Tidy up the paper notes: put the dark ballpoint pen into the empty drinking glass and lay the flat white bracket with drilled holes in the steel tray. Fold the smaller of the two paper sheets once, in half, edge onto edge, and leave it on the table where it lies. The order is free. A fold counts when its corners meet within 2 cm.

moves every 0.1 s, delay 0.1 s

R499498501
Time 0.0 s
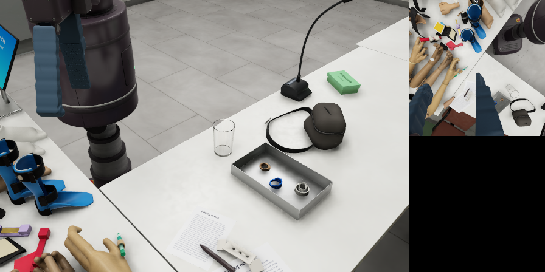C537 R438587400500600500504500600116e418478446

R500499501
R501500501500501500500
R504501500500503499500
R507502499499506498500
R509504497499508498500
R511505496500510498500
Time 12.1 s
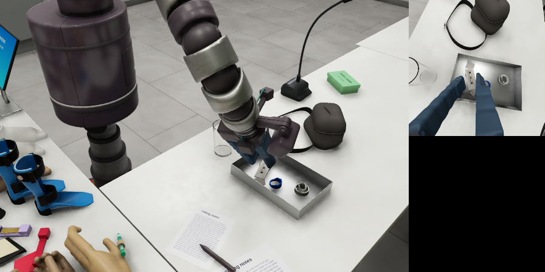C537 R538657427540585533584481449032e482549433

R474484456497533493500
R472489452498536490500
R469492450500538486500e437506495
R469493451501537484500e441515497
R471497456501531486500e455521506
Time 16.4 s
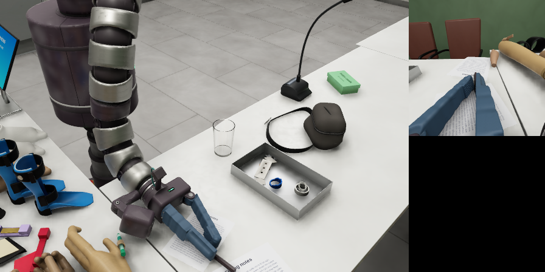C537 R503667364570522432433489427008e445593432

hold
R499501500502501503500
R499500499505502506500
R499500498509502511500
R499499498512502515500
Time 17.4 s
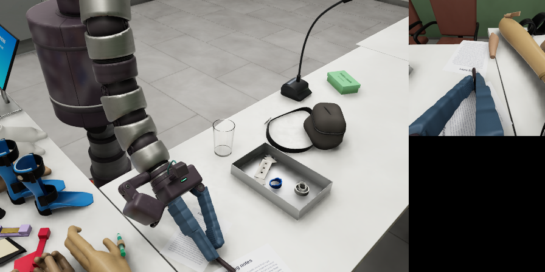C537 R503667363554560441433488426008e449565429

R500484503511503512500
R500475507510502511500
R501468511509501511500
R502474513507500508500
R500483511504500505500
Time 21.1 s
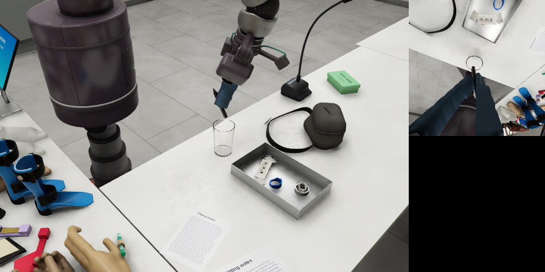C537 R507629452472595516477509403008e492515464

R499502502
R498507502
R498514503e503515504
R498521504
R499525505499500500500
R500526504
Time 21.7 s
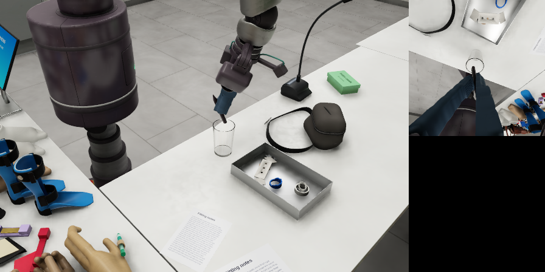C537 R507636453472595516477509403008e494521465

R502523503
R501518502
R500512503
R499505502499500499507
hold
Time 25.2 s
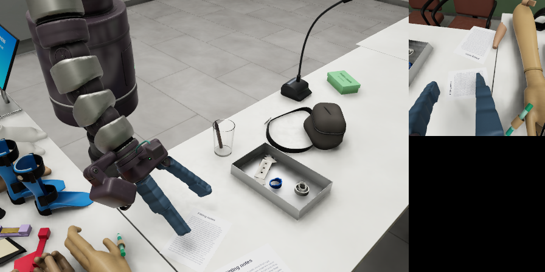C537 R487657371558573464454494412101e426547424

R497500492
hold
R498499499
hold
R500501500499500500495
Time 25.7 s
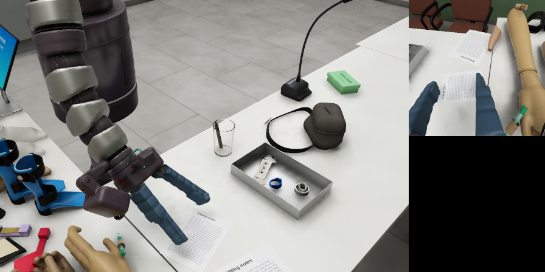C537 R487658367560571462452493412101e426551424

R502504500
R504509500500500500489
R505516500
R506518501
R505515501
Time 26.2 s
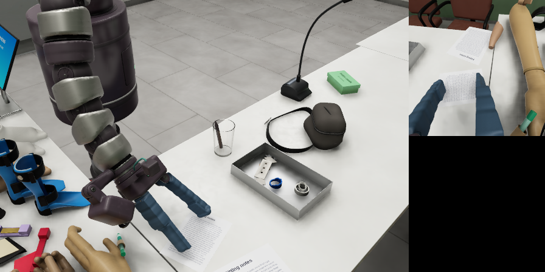C537 R489664367560571462453493412087e430556424

R501512500
R499508500
R499506501499501501497
hold
hold
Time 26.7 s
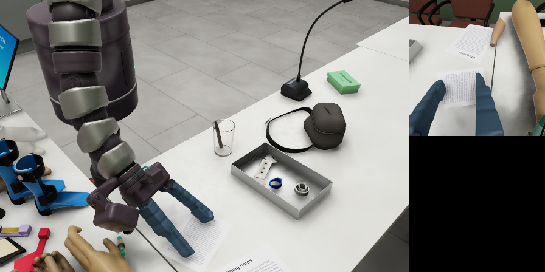C537 R490668367560570462452494413085e434561424

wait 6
R499505501
R499504500499500501496
R499503500
R499503501499500501490
hold
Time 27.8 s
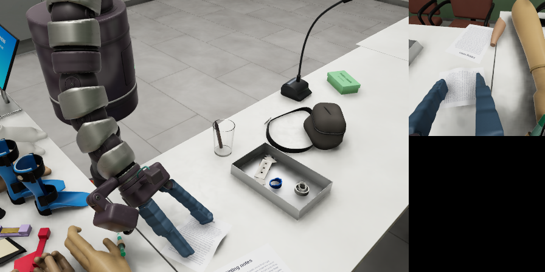C537 R490668367561570462452494412081e434561424

R499504500499500501493
hold
R499503500499500502493
R499502501
R499501501498500501493
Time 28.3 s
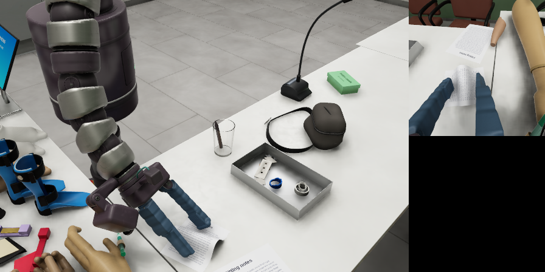C537 R490668367561571463452495412062e433560423

R499499502
R500498502498500502493
R500497502
R500495501499500501490
R500494502
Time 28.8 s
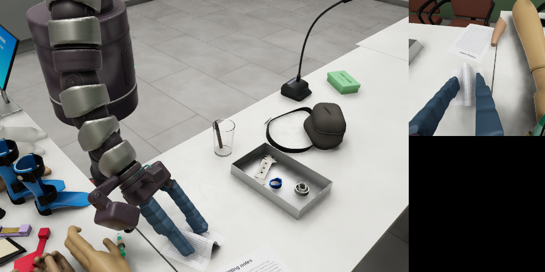C537 R490667367560571462452493412046e434559424

R500493502500500500487
R500492503
R500491503500500500484
R500491503
R501490502499500500483
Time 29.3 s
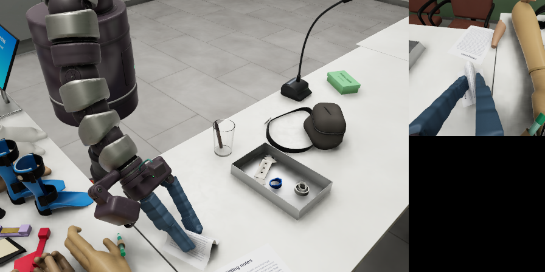C537 R490664368559571462452493412017e433557425

R500489501496500501500e497494504
R500490502494500503500e499495508
hold
R499498502499500501500
hold
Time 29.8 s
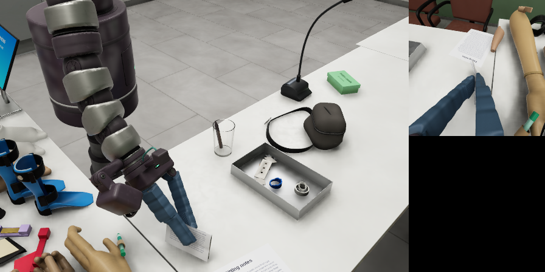C537 R491661369557570458452486413001e431554428

hold
R499498500497500501500e501501503
R499498500493500503500e503503508
R499498500490500505500
R499498500489500506500
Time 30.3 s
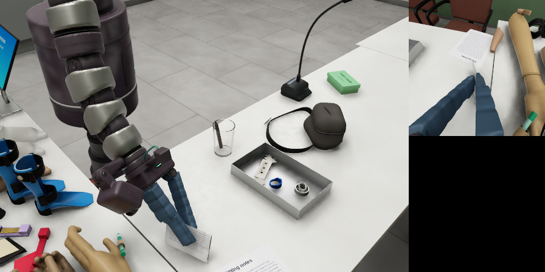C537 R491661369555569453453479414001e432555431

R498499500489500506500
R499500502488500507500
R500500503485500508500
R499501503483500509500
R500503505482500510500e520519507
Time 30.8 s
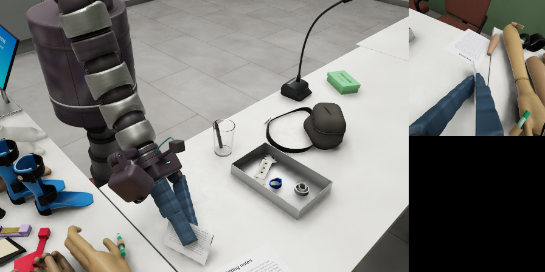C537 R491661369547563439457456421001e435558434

R500502505481500510500e525522505
R501503506485500508500e525520505
R500501504490500505510e518514504
R500499503496500503506
R501498503500500500513
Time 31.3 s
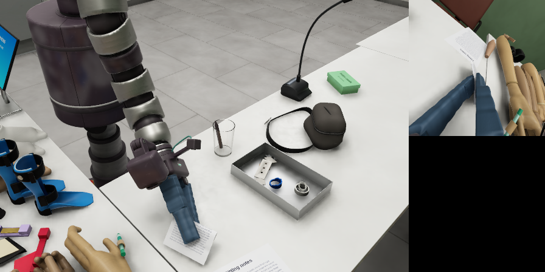C537 R492663371538550422466430438011e447567438

R502497506504500497500
R503495509507500495516e490488493
R507492514512499493500
R511492520516498493510
R513493520516494498500
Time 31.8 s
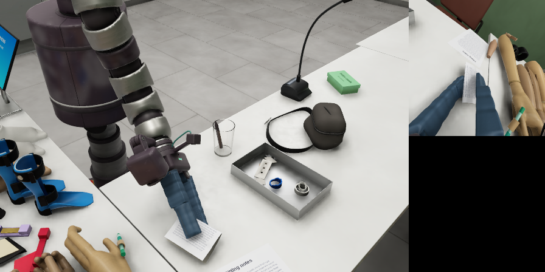C537 R494662376542558430461442429033e440559435

R513493518514488506507
R512493511511479514500
R511494506508473519506
R505494502505477516500
R501495500503487510500
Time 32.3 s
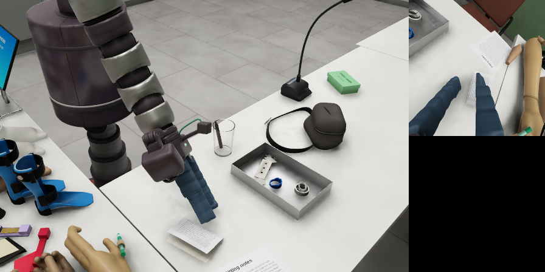C537 R501660383546577456493453412048e442546431

R501496500502491506500
R502497501501493505500
R503496501500493504500
R504496502500492504500
R502497502501492504500
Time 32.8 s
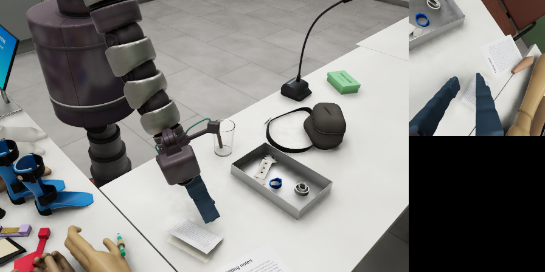C537 R501659382543584466517456412048e450539427

R501498503502493504500
R501498503502493503500
R502498503501492504500
R502499504501490506500
R502500505502489507500
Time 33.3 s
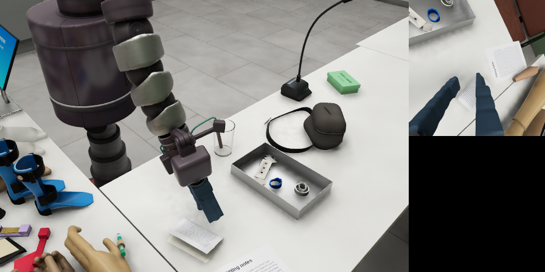C537 R502658382539588474533460415048e458536426

R502499503502488508500
R501499501501487509500
R501499500501487509500
R500500501501485510500
R501498500502480513500
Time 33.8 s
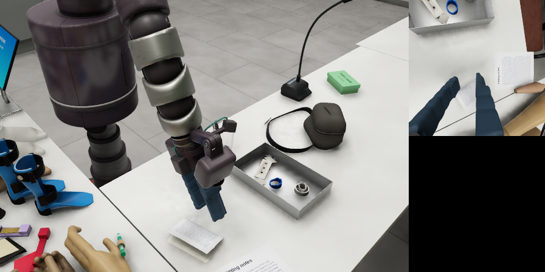C537 R503659383526595485561472426048e464538426

R500499499503477515500e513514489
R499500498503480513500
R498500499503485510500
R498499501502492505500
R500498501500497501500
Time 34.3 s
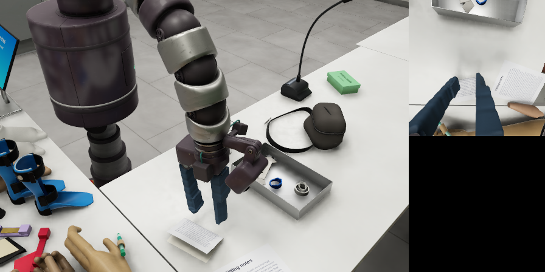C537 R504659382507600496587492451048e469545422

hold
hold
hold
hold
R497503499500502500500
R495509498500504500500
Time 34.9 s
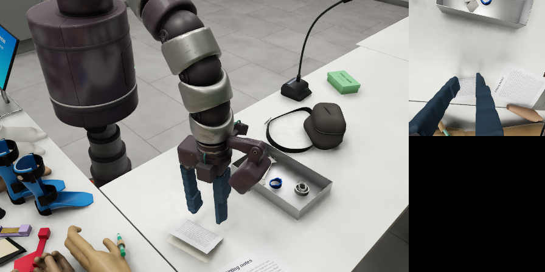C537 R504660382507600496587492452048e469544422

R493516497500505500500
R492520497500506500500
R495519498
R498516499499502499500
R500509499
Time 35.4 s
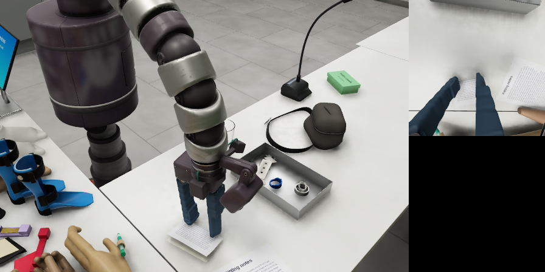C537 R501671381506600497583493445048e468554419

R499505500
R500506501499500500503
hold
hold
hold
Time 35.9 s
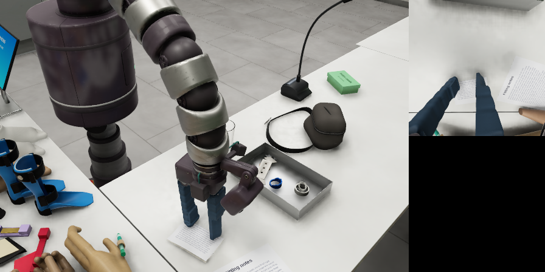C537 R501671381505600496583493444049e469555420

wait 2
R499501501
R499494502500500498514
R497480505
R495465508500499499536
R491458514500499500500
R491458516500500500525
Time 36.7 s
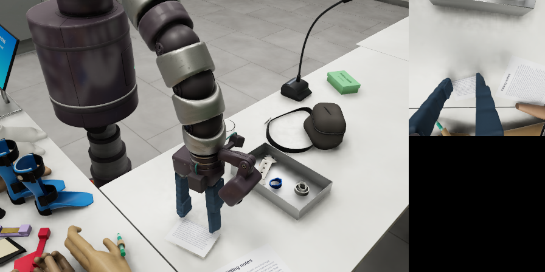C537 R500664382507600495583492444075e468546421

R492466515
R494476511
R497487506
hold
R499499502
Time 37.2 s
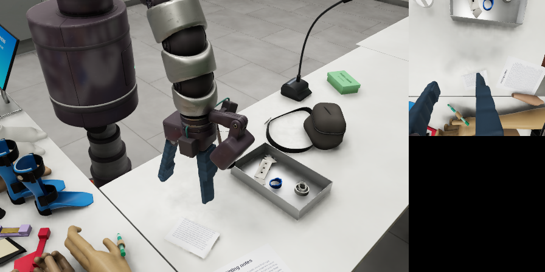C537 R496648388507600495583491444100e468529427

hold
hold
hold
hold
hold
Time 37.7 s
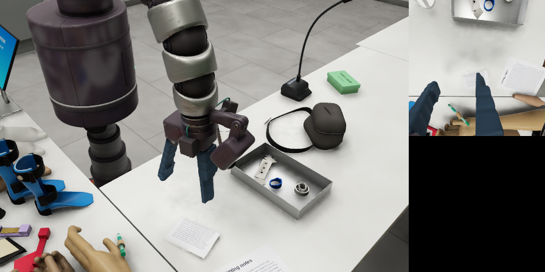C537 R496649388506600495583492444100e468529427

hold
hold
hold
hold
hold
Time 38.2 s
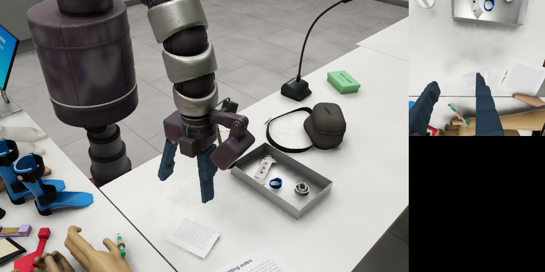C537 R496649388506600495583492444100e468529427

done
